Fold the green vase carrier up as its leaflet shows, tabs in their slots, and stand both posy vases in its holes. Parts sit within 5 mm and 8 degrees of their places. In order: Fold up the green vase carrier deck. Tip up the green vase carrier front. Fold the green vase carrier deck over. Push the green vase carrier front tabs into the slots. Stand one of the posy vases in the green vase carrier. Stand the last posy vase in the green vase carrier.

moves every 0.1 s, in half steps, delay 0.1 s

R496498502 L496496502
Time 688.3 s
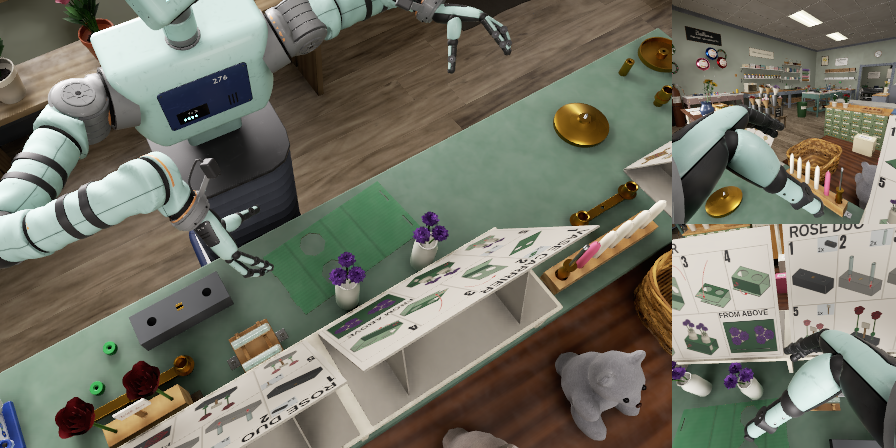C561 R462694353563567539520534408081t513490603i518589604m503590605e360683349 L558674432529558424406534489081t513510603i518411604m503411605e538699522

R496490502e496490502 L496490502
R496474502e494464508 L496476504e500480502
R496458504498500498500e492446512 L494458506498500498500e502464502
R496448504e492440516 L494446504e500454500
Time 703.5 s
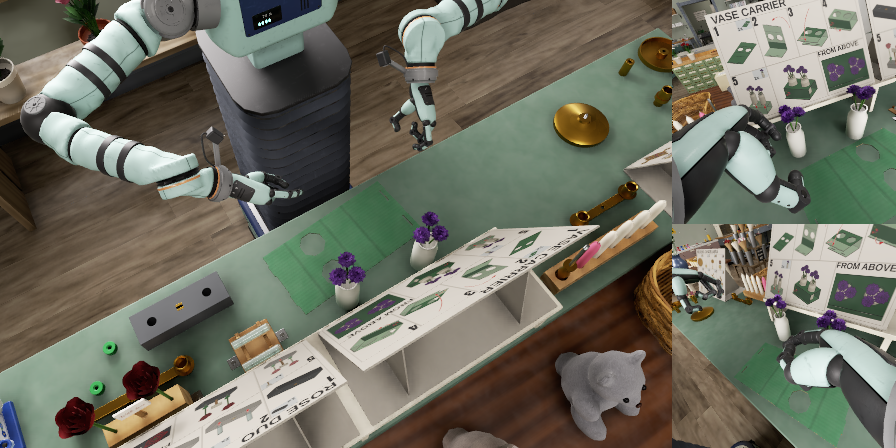C561 R463714394537562570577522440000t527566580i525592601m504534553e364685411 L525715415457585469441500581027t513488591i513433592m505463562e584682504

R476552476 L439554447t500495499i500504499m500500498
R476552476 L441554447t500499500i500501500m499500500
R478554476 L441554449
R478554476498500502500 L441556449i500498500m500500501
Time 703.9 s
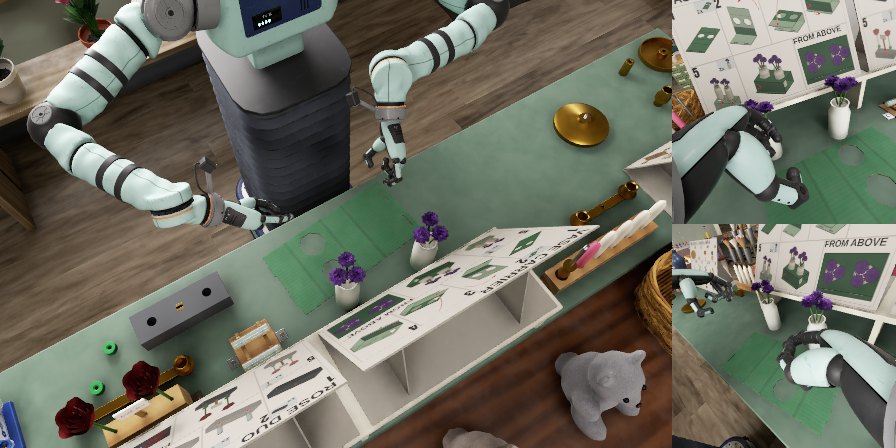C561 R458727388537562570577522440000t527566580i525592601m504534553e363691413 L512728403458585469441500581023t513485590i513436591m505463562e573693488

R478552478 L441556449i500499500e439538447
R478552478 L441556449e437532449
R478552476 L441554449498498500500e431532453
R480550476498498502500 L443554449e427532457
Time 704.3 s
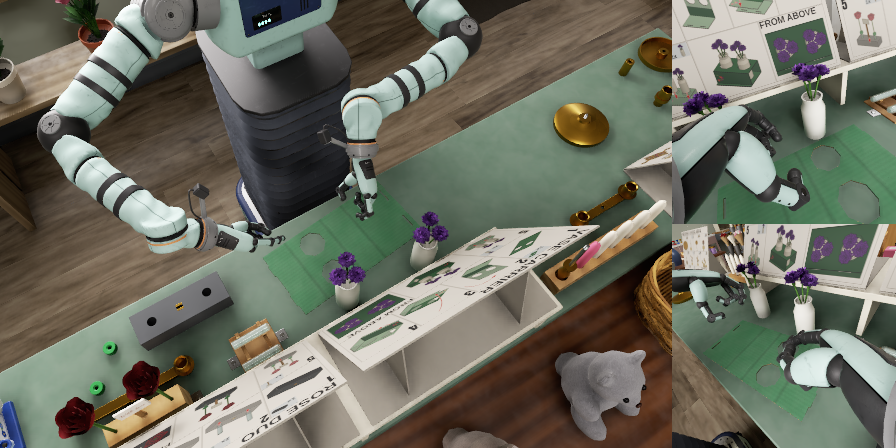C561 R452740382536562570577523440000t527566580i525592601m504534553e364698414 L498741391458585469441500581025t513486591i513435591m505463562e560702476

R486548480 L447556451e425528464
R492546482 L451558457e427526469
R498540482500500500500 L463558469e438524479
R504536484 L480560482e452524489
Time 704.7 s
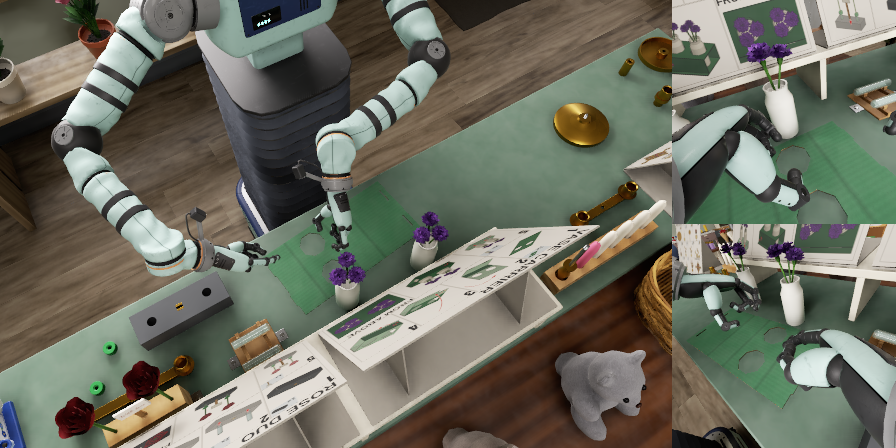C561 R449751377535562570577523441000t527566580i525592601m504534553e367704414 L485754380458585469440500580025t513486591i513435591m505463562e543708468

R510532488 L492558492
R512530490500502500500 L500554500
R508516494 L504532504
hold
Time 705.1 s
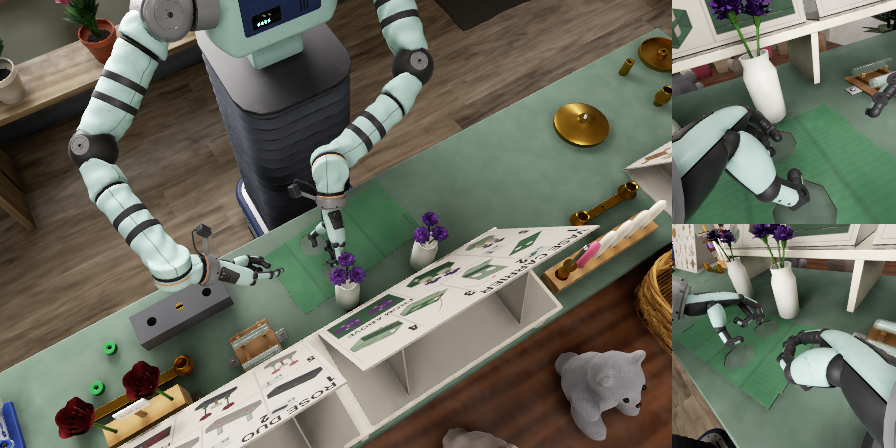C561 R451759373536561570577523441000t527566580i525592601m504534553e373709413 L483767379458585469440500580025t513486591i513435591m505463562e535713467

R500496504498500500500 L502498504
R500496504
hold
hold
R502496502
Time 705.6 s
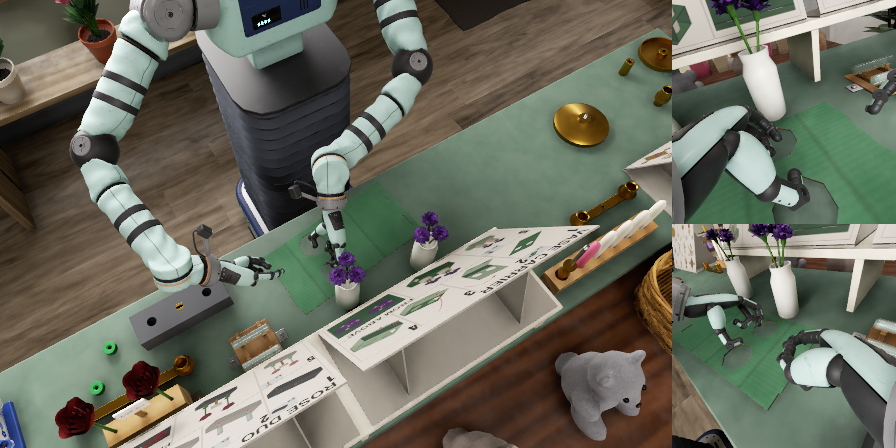C561 R451759373536562570577523440000t527566580i525592601m504534553e374710413 L483767379458585468440500580025t513486591i513435591m505463562e535714467

R504496502 L506496504
hold
hold
L498514504
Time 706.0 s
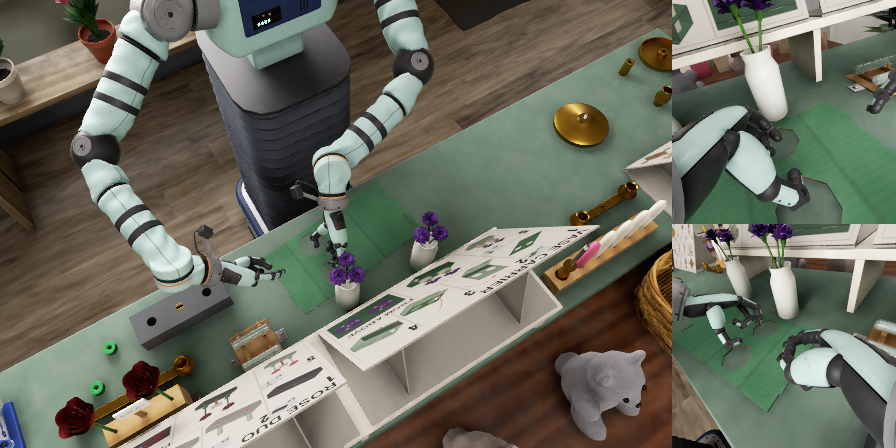C561 R451759373536562570577523440000t527566580i525592601m504534553e374710412 L484767379458585468440500580025t513486591i513435591m505463562e535714468

L496528506
L498526506
L500518506
L500508504
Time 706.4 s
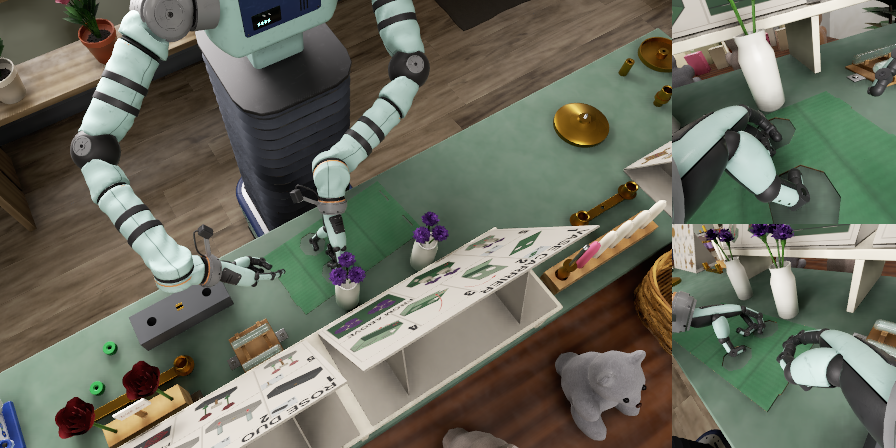C561 R451759373536562570577523440000t527566580i525592601m504534553e374710412 L483773379458585468440500580025t513486591i513435591m505463562e533716468

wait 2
Lt499501500
Lt500498500i500503500
Lt500495500i500505500
Lt500496500
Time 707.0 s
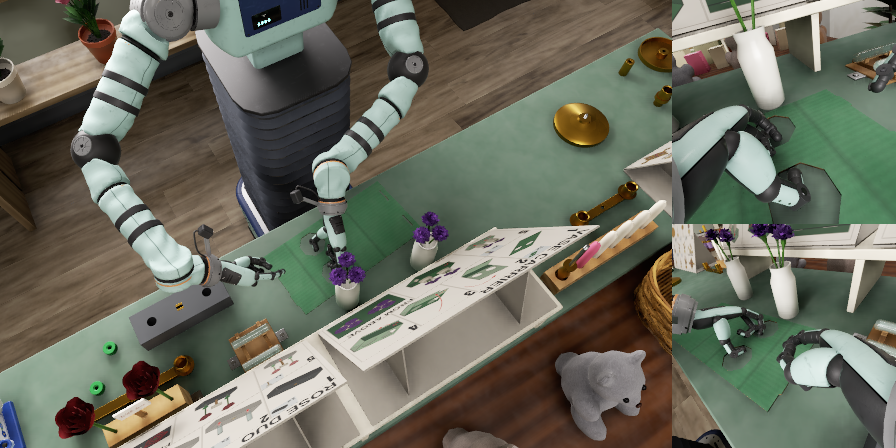C561 R451759373536562570577523440000t527566580i525592601m504534553e374710412 L484773379458585468440500580024t514486590i514435591m505463562e533717469

Li500505500
Li500504501
Lt499498501i500504501
Lt499497501i500504501
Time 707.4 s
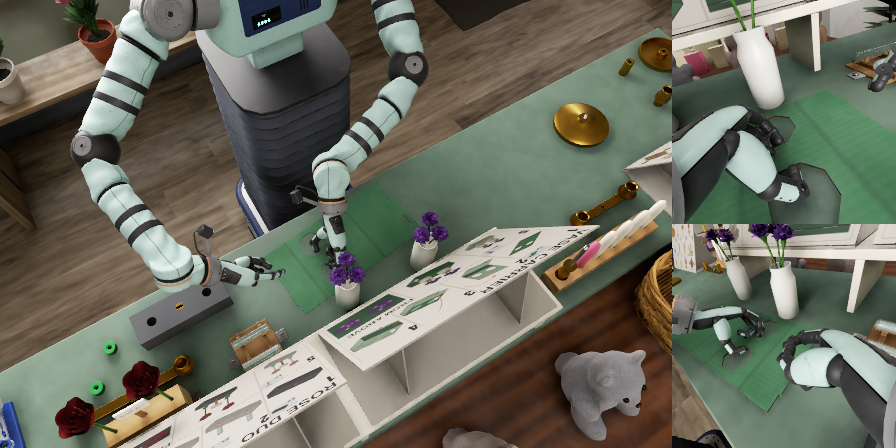C561 R451759373536562570577523440000t527566580i525592601m504534553e374710412 L483773379458585468440500580018t515483590i514441591m505463562e533717469

Lt500496500i501505500
Lt500495500i501505500
Lt499499500i500501500
Lt499496498i500504498m500500499
Lt499495498i500505498m500500498
Lt500494498i501507498m500500497
L500494506t499494498i501508497
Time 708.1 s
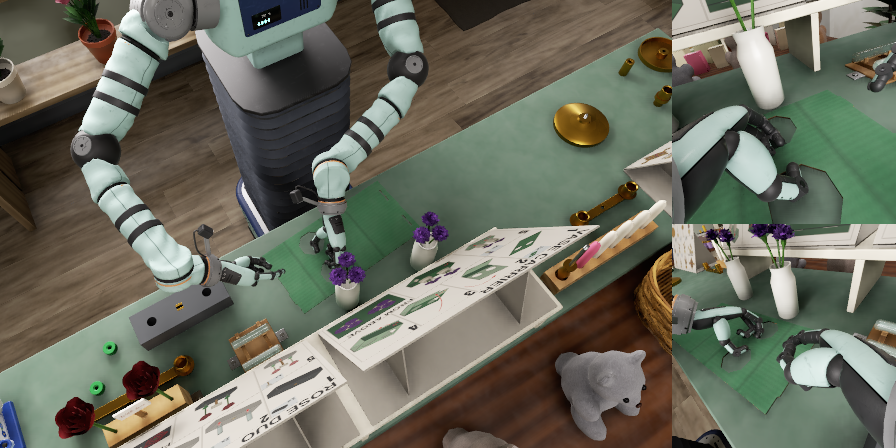C561 R451759373536562570577523440000t527566580i525592601m504534553e374710412 L483773379458585468440500580015t515481591i514443592m505463561e533717469

L500488508t500493498m500500497
L502484512t500492497i502509496e516492500
L508482518i502510496m500500497e522492502
L512484520i502509496
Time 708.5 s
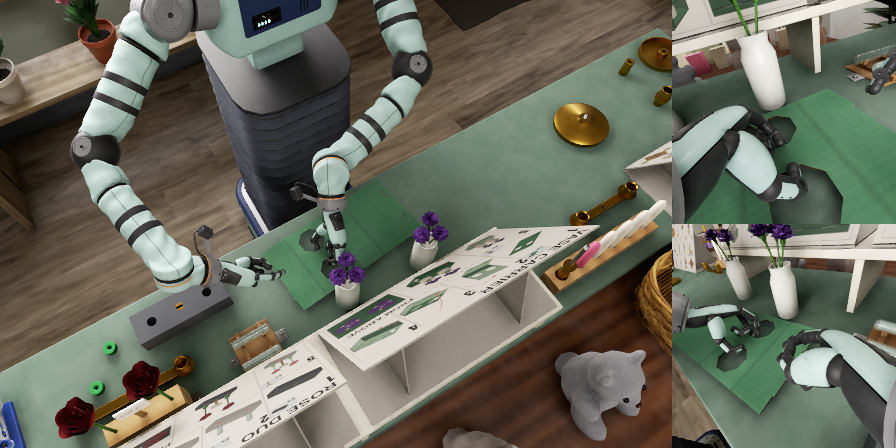C561 R451759373536562570577523440000t527566580i525592601m504534553e374710412 L484771381458585468440500580015t515480591i514443592m505463558e535716469

L514486522m500500497
L514488522
L516488522m500500498
L516488520
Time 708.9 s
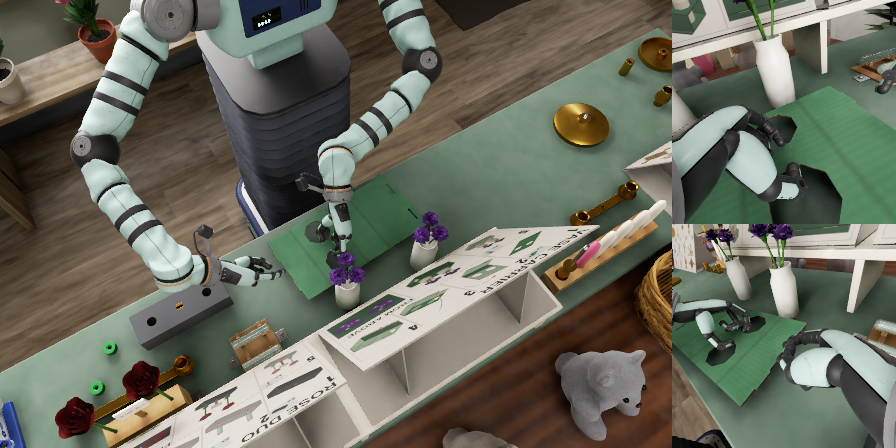C561 R451759373536562570577523440000t527566580i525592601m504534553e374710412 L487769385458585468440500580015t515480591i515443592m505463555e541716471

L514490520m500499498
L508492514
hold
hold
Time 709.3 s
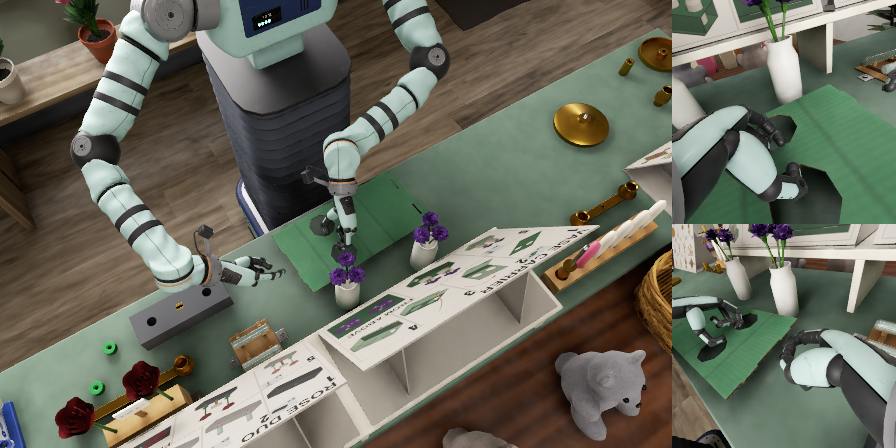C561 R451759373536562570577523440000t527566580i525592601m504534553e374710412 L489768388458585468440500580015t515480591i515443592m505462553e545717474

hold
R498512512500504500500
R496530522500506500500
R502534522
R510530518500502500500
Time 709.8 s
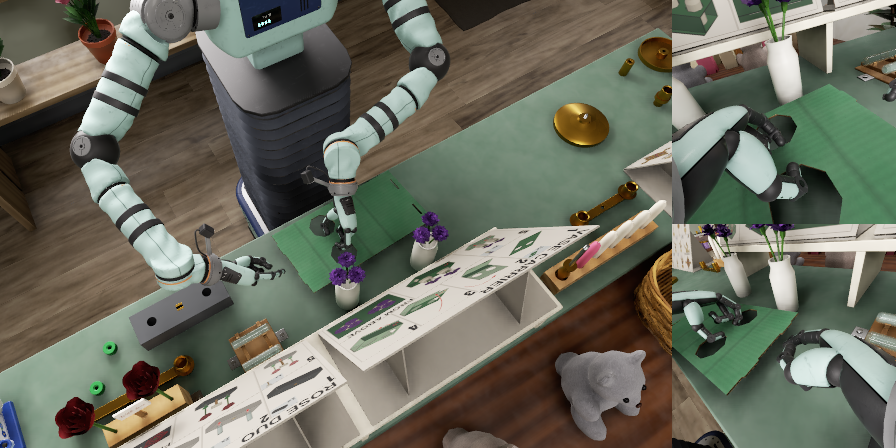C561 R451763375538562569576523439000t527566580i525592601m504534553e373712414 L489768388458585468440500580015t515480591i515443592m505462553e545717474

R516522518500502500500
R522512520500502498500 L502498502
R526504521500500498500
R526498521502500498500
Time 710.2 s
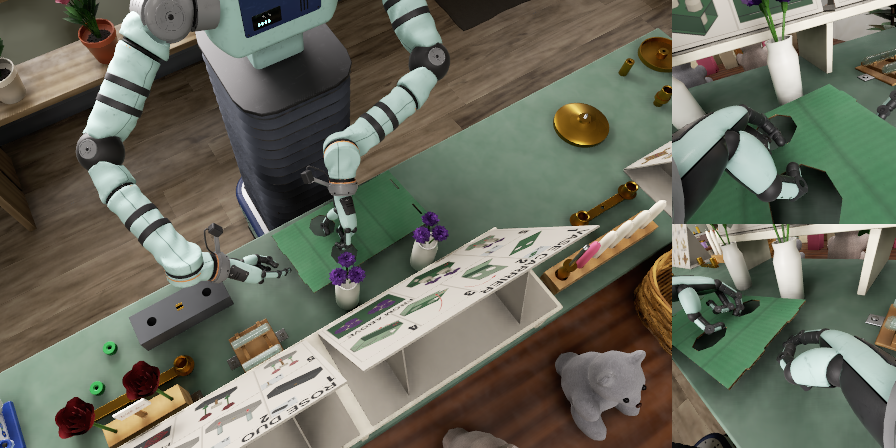C561 R455768379539561569575522438000t527566580i525592601m504534553e374716416 L489768388458585468440500580015t515480591i515443592m505462553e545717474

R516496514502500498500 L500504504
R508496508 L500512504
R504494506502500498500 L500516502
R504494504502500496500i500499501 L500516502
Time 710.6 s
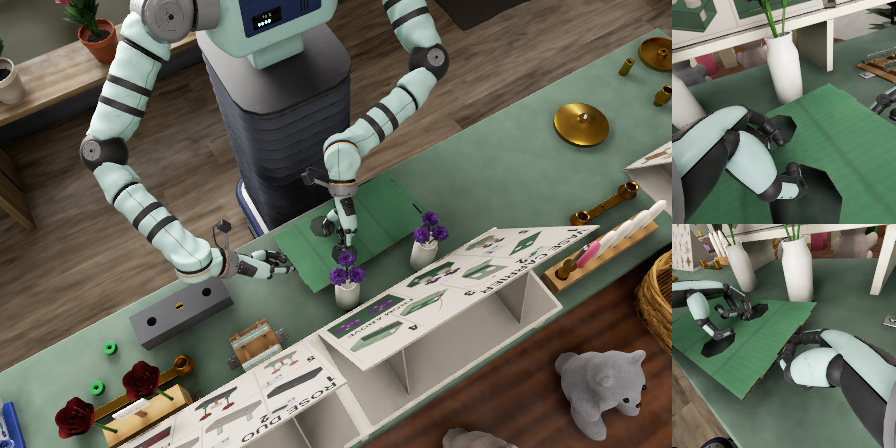C561 R458768381540560570575522438000t527566580i524592602m504534553e375717416 L490769388458585468440500580015t515480591i515443592m505462553e545717474

R504496504i500499501 L500516502
R504492506502500496500 L500516502t500491496i501511495
R508480510504500494500 L500512504t501489496i502512495
R516470512506500492500 Lt501488495i502514494
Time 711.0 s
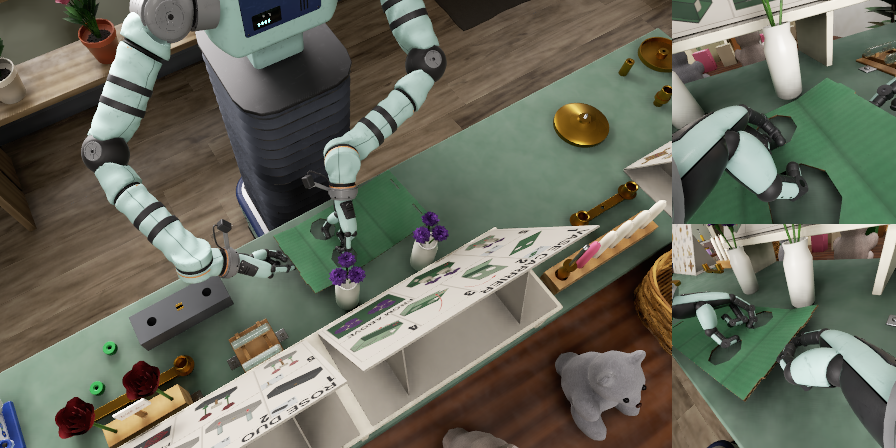C561 R459768382541558571576521438000t527566580i522593602m504534553e375717416 L489772388458585468440500580015t515480591i515443592m505462553e543719474

R524468520504498492500i503499500 Lt501486495i502515493
R531468525500498496500 L500506502t501485494i502517492
R537476529 Lt501484494
R543486533i506499500e512498494
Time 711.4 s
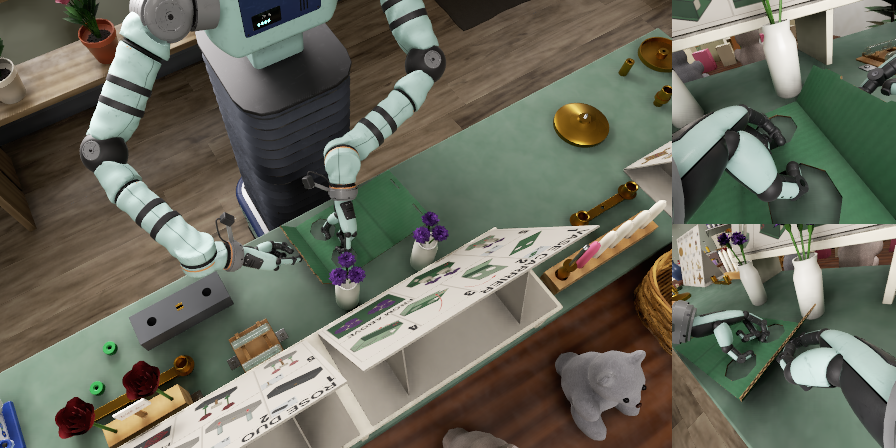C561 R464762385544554572576520439000t527566580i520592602m504534553e375717416 L490773388458585468440500580015t515480591i516443592m505462553e543719475

R541498531i505499500e516502494 Li500517491
R533504525
R520504518i505499501
hold
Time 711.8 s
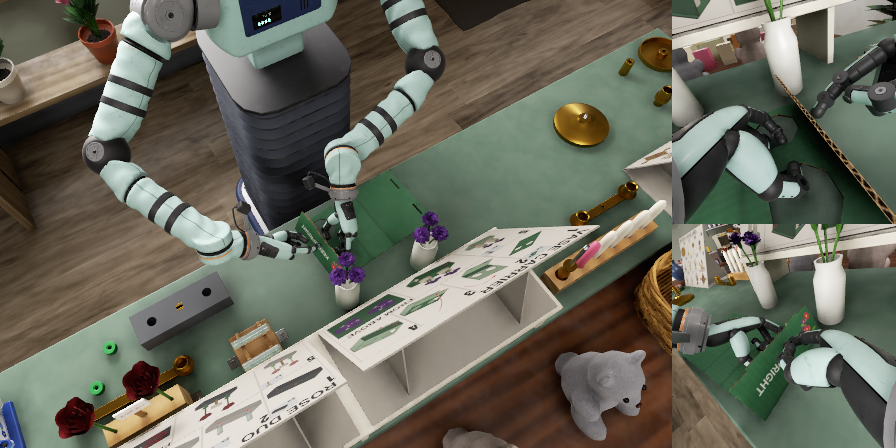C561 R472761390544554572576520438000t527566580i524592602m504534553e377717415 L490773388458585468440500580015t516480591i517443592m505462553e543719475

Ri503500500
hold
Ri501501499
Ri501500500
R498498502i500501500 L500502502500500500500
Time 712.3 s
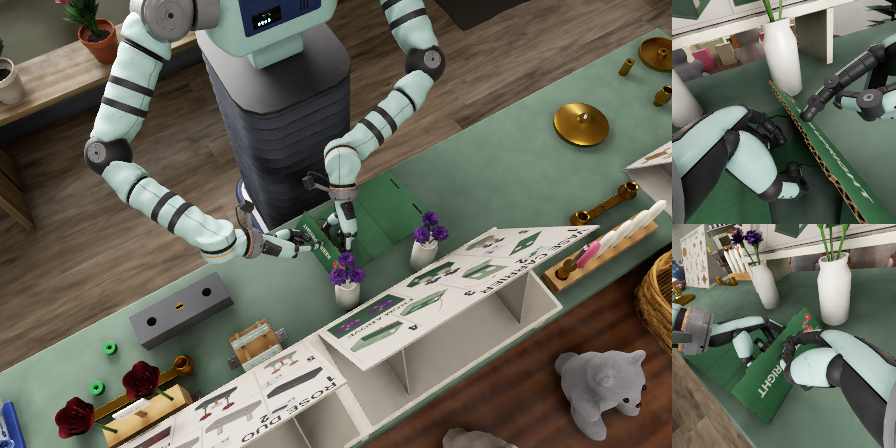C561 R472762391544554572576520439000t527566580i526592602m504534553e377717415 L490773388458585468440500580015t515480591i516443592m505462553e543719475

R484494490
R468492481
R458500479i499500500
R456510483i499500500
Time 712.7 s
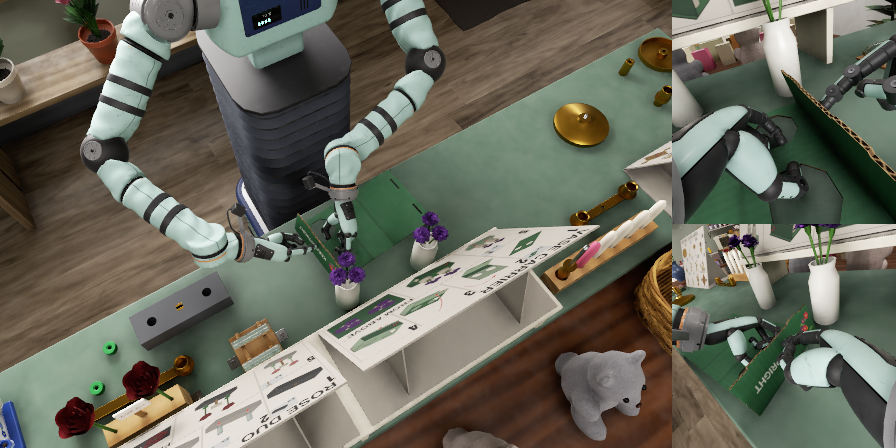C561 R467761388544554572577519439000t527566580i527593602m504534553e376716415 L490773388458585469440500580015t515480591i516443592m505462553e543719475

R460520495i498500500
R464528505i498500500 L500500502
R476522514 L500488502e504490494
R491514526 L500474502
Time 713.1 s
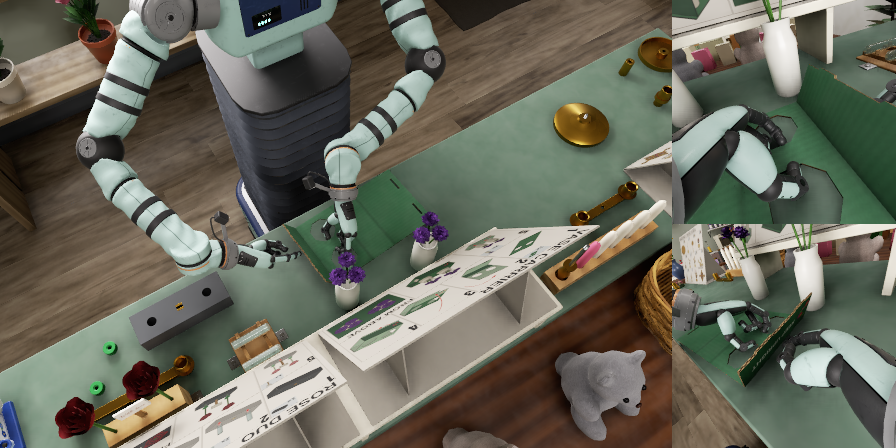C561 R459766387544554572577520439000t527566580i524593602m504534553e372717418 L490773388458585469440500580015t515480591i516443592m505462553e543719475

R497510530 L500464502t501488495i500513494
R501506530 L500464502t501492496i500509496
R513502530 L500478504
R527498527 Li501508497
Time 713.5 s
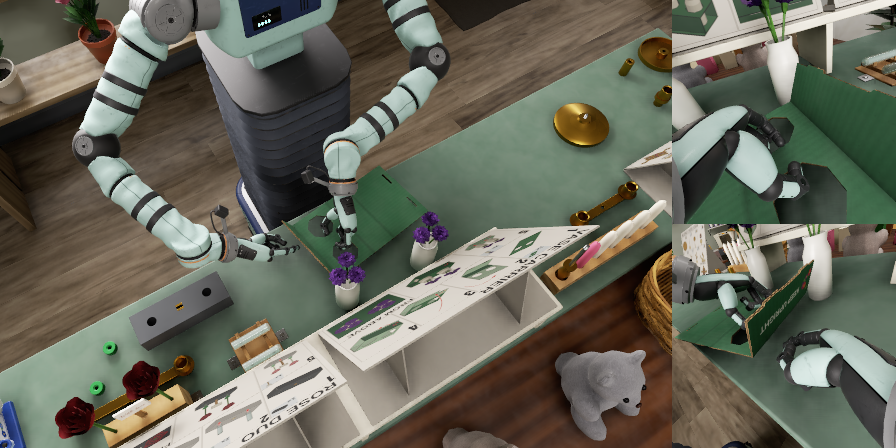C561 R458769392543554572577520439000t527566580i524593602m504534553e369719421 L489767388458585468440500580015t516481592i514444592m505462553e545716474

R533496525
R530496523 L502498502
R518496516 L502504502
R506496508 L500510502
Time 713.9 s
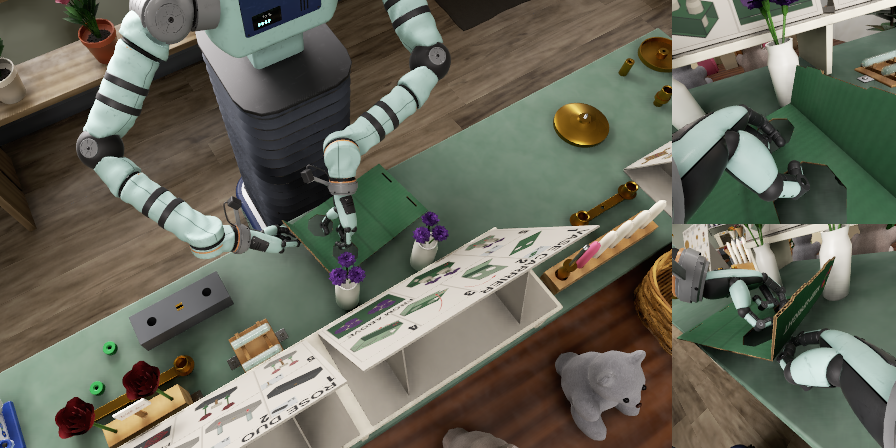C561 R465769397543554572577520439000t527566580i524593602m504534553e371720421 L490767388458585468440500580015t517480591i514443592m505462553e545716473

L500508504t499493498i502509496
hold
Rt501499500 Lt499493498i502511495
Lt498491497i502513494
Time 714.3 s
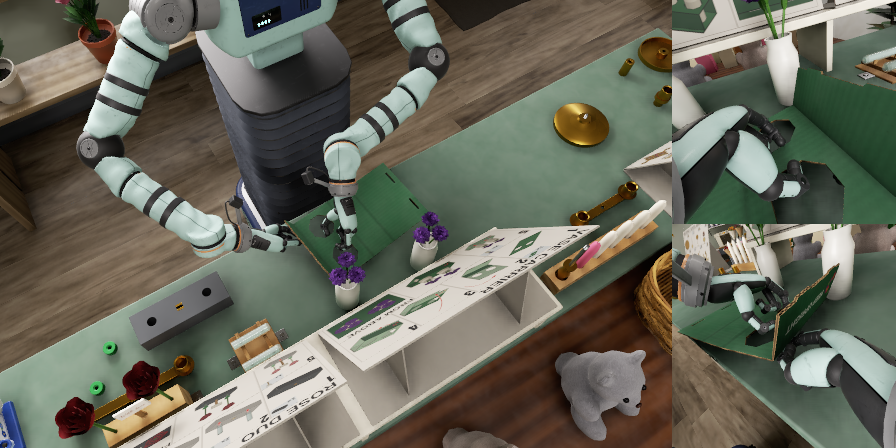C561 R465769398543554572577520439000t527566580i524593602m504534553e371720421 L490768388458585469440500580015t517480591i514443593m505462553e545717474

Rt501500499 Lt499493498i502510495
Lt500498499i501504498
Rt501500499i501499500 Lt500501500i500499500
Lt500502500i500498500
Rt501500499 Lt499503500i499497500
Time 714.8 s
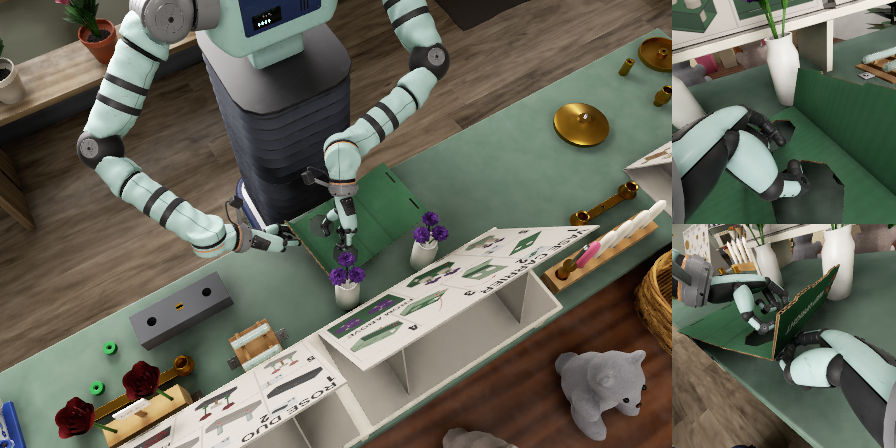C561 R465769398543554572577520439000t527565579i524592602m504534553e371720421 L490768388458585469440500580015t517480590i515443593m505462553e545717474

Ri500501500 Lt499503500
Rt500500501 Lt499506500i499493499m500500501
Lt498505500i499493499m500501505
Lt498503500i500495499m500502506
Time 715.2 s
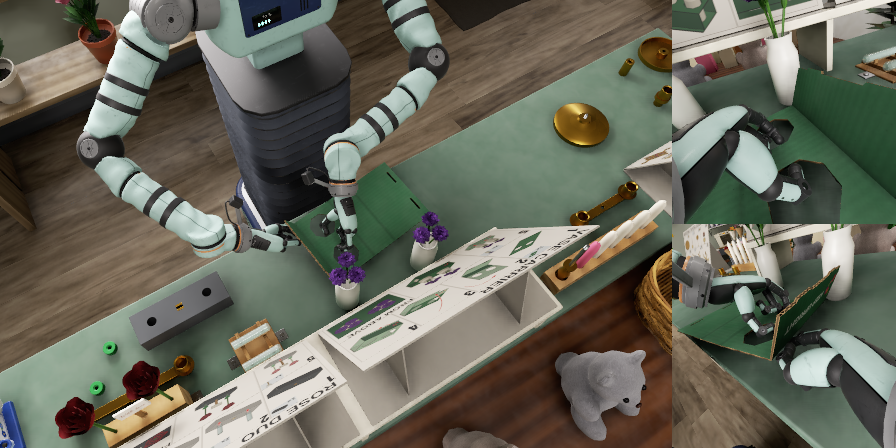C561 R465769398543554572577520439000t528565579i524593602m504534553e371720421 L490769388458585469440500580023t516485590i513437592m505462553e545717474

Lt498501500m500501506
L500492502m500500505
L506474506t499500500i500501500
L512456512500504496500e524476500
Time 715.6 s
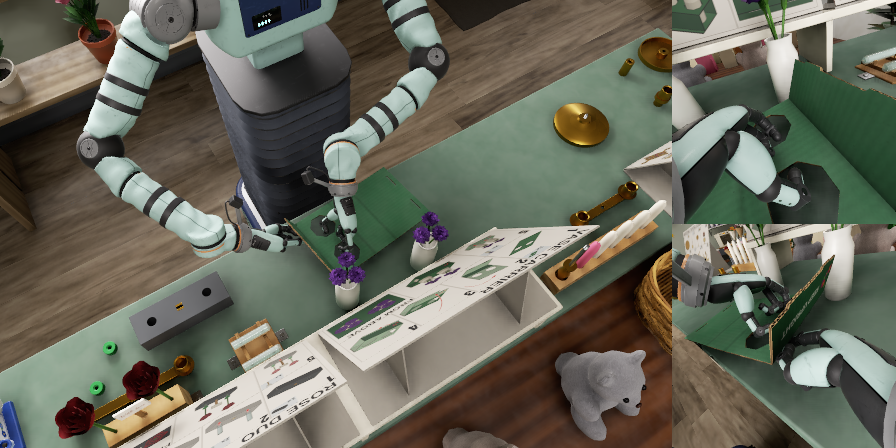C561 R465769398543554572577520439000t528565580i524593602m504534553e371720421 L490768388458585469440500580025t514487590i514434592m505464560e545717474

L514462520498512488500m500500501e528472501
L515476526496518478500m500500501e528476503
L513486528495522474500
L513492526495524474500
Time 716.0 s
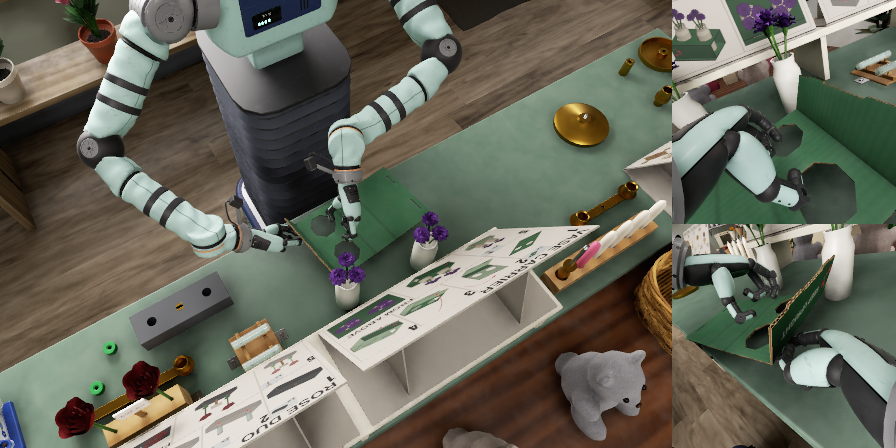C561 R465769398543554572577520439000t528565580i524593602m504534553e371720421 L493761392465589470449509586025t513487590i513435592m505464562e551712474

L513496526495524474500
L513498528495522474500
L513496528493522472500
L513496528493524472500
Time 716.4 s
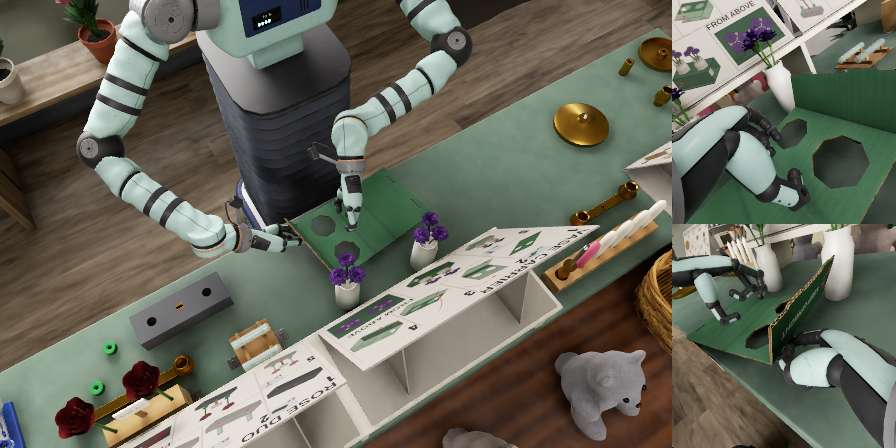C561 R465769398543554572577520439000t528565580i524593602m504534553e371720421 L496761398479593471468521592025t513487590i513435592m505463562e556708476

L513496526495524474500e518474502
L513496526495522474500e516472502
L513496528495522474500
L511498528495524474500
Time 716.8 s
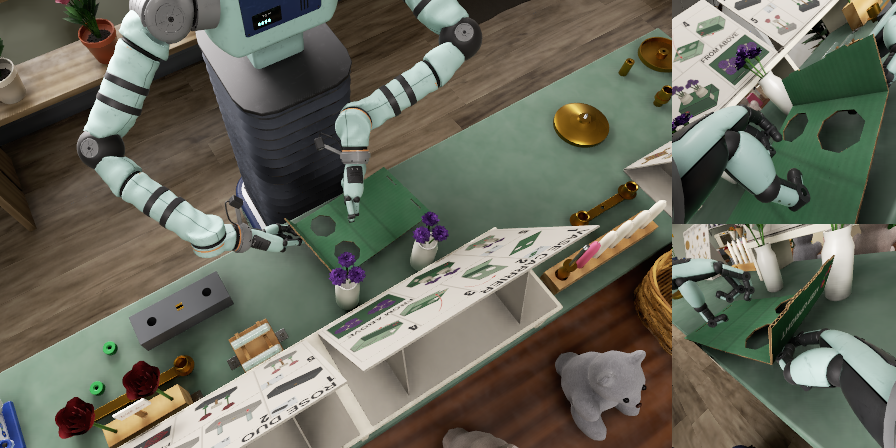C561 R465769398543554572577520439000t528565580i524593602m504534553e371720421 L499761403493595469491530595025t513487590i513435592m505463562e560704477

L513498528495524474500
L513496528495522474500
L513498528495522472500
L511498528495522472500
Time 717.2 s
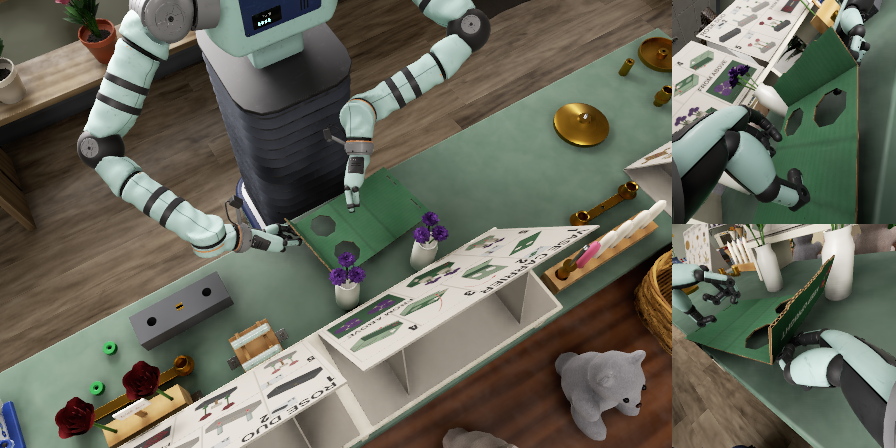C561 R465769398543554572577520439000t528565580i524593602m504534553e371720421 L503761409507593465515534593025t513487590i513435592m505463562e564700479

L513498528495522474500e512474502
L513498530495524474500
L513498530495524472500
L513498528495522472500
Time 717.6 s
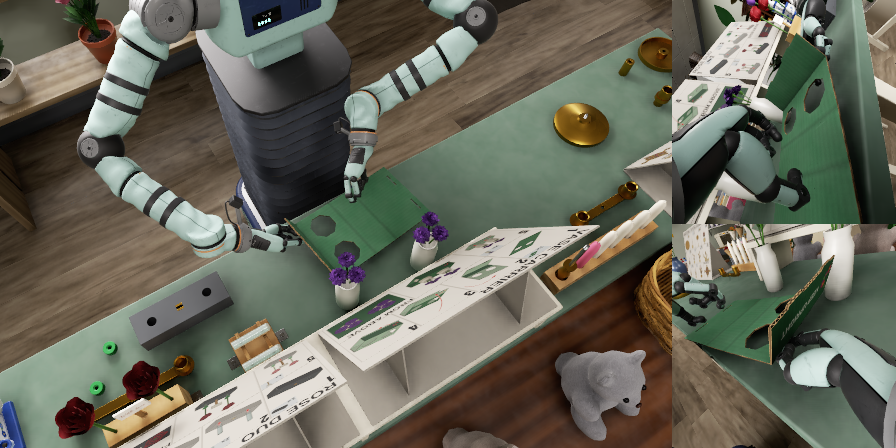C561 R465769398543554572577520439000t528565580i524593602m504534553e371720421 L506761414519589458538532587025t513487590i513435592m505463562e567695480

L515498528495522474500
L513498528495522474500
L513498528495522474500e508474500
L515498528495524474500
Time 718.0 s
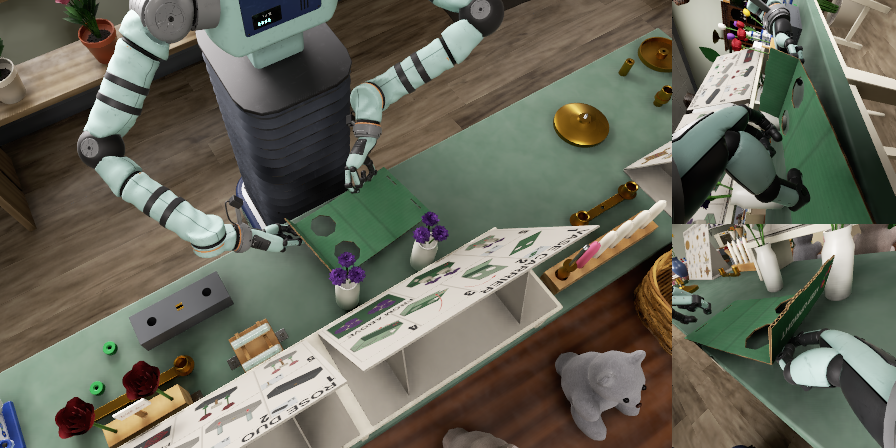C561 R465769398543554572577520439000t528565580i524593602m504534553e371720421 L509761420529582450559526577025t513487590i513435592m505463562e569691481

L513498530495524472500
L513498530495522472500
L513500528495522474500
L513498526496522476500
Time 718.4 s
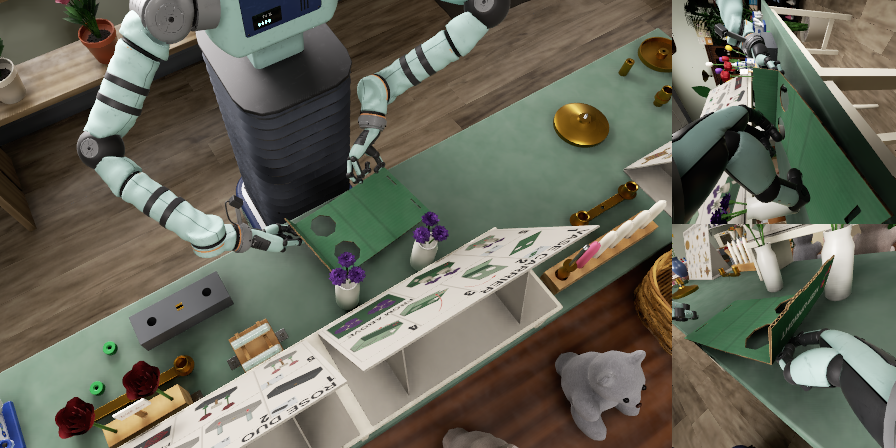C561 R465769398543554572577520439000t528565580i524593602m504534553e371720421 L512760425536572441576515564025t513487590i513435592m505463562e571686482

L508498518498512486500
hold
L500498502500500498500
Le496494494
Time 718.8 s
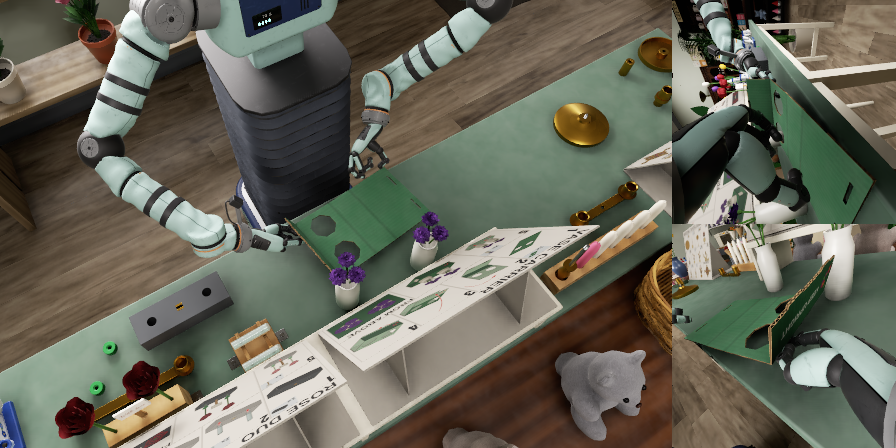C561 R465769398543554572577520439000t528565580i524593602m504534553e371720421 L514761428537568437582509557025t513487590i513435592m505463562e572684483

hold
hold
hold
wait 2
L498498502
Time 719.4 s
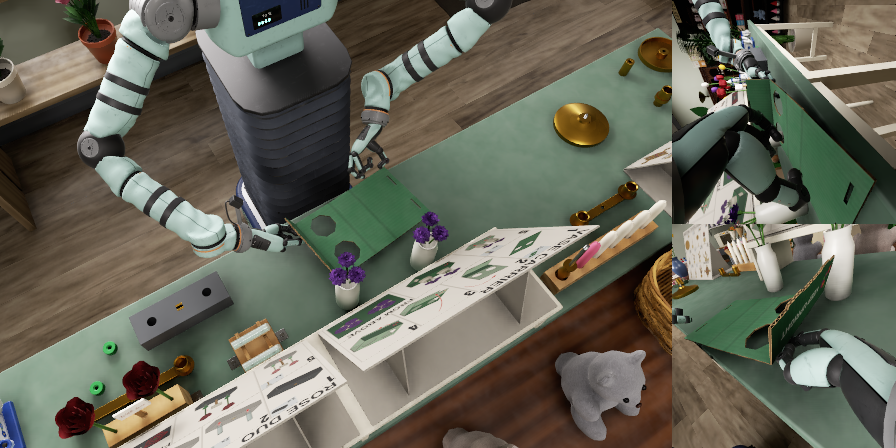C561 R465769398543554572577520439000t528565580i524593602m504534553e371720421 L514761428537568437582508557025t513487590i513435592m505463562e571683482

hold
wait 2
Lt503498501i500497501m500500501
Lt522487503i500485505m499501513
Lt539469498i502465503m498476538
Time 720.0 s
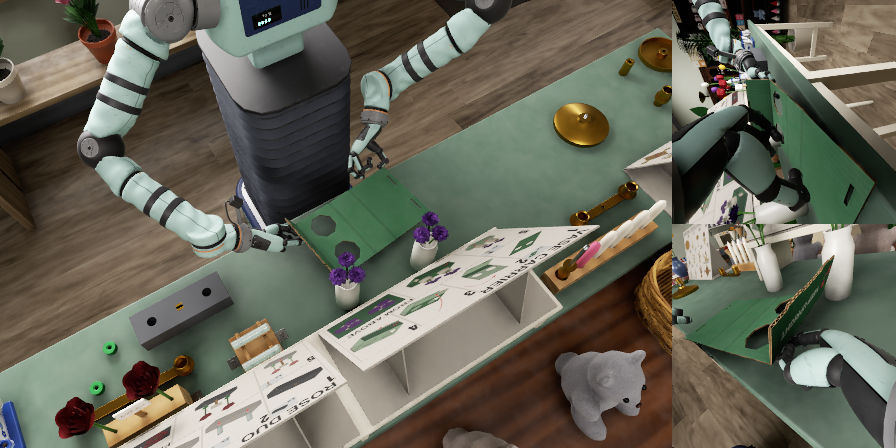C561 R465769398543554572577520439000t528565580i524593602m504534553e371720421 L514761428537568437582508557025t514486591i513434592m505463562e571683482

Lt541453485i505457495m498432537
Lt522445473i507465489m499414513
Lt498451470i507481489m500433490
Lt489469480i505492493
